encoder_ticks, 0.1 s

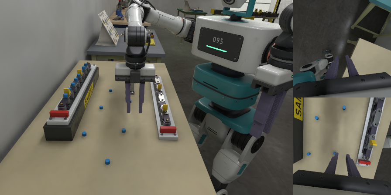R joints 109 11 -110 78 -67 80 2, 497 -30 91, -1 0 -100, -86 50 1, 31. L joints 124 73 -101 118 -71 105 -44, 354 340 186, 0 1 -100, 100 0 0, 29. Torso joints 338. Base. Camera 832 528 479, -50 -73 -46, -84 54 5
3292,2173,799,2936,1284,2953,2068,31,3463,2883,903,3388,1242,3247,1545,29,338,0,0,2048

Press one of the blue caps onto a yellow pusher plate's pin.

3234,2132,785,2815,1260,2941,1997,31,3464,2883,904,3387,1243,3247,1544,29,338,0,0,2048
